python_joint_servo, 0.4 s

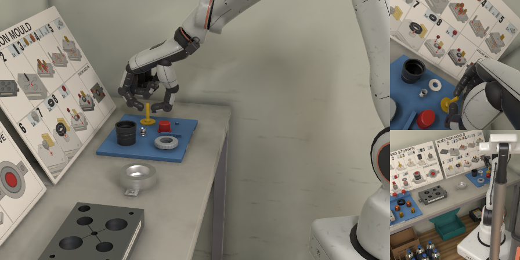R joints 63 22 100 37 40 -84, 447 -524 39, 6 -3 -100, 91 -40 7, 5, tips 24 46 155, 26 84 157, 9 62 105, -14 57 94, -31 55 85. Torso joints 364. Camera 578 710 542, -18 -89 -41, -98 19 2
arm.servo_j([1.108, 0.376, 1.737, 0.643, 0.701, -1.468])
arm.gripper.move(0.005)
arm.move_thumb(0.024, 0.046, 0.155)
arm.move_index(0.026, 0.084, 0.157)
arm.move_middle(0.009, 0.062, 0.105)
arm.move_ring(-0.014, 0.057, 0.094)
arm.move_little(-0.031, 0.055, 0.085)
torso.move(0.364)

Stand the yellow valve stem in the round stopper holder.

arm.servo_j([1.107, 0.375, 1.737, 0.643, 0.700, -1.468])
arm.gripper.move(0.000)
arm.move_thumb(0.024, 0.052, 0.155)
arm.move_index(0.026, 0.076, 0.157)
arm.move_middle(0.009, 0.061, 0.105)
arm.move_little(-0.030, 0.055, 0.085)
